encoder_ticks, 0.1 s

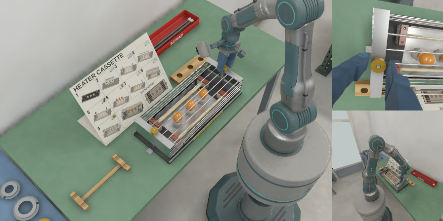R joints 17 12 128 10 40 -15, 419 -87 127, 3 11 -99, 17 98 11, 38. Torso joints 173. Base. Camera -171 858 1347, 41 -41 -82, -72 -69 -2
2239,2188,3503,2165,2506,1879,38,173,0,0,2048

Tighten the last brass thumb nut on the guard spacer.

2247,2198,3494,2161,2528,1739,19,173,0,0,2048
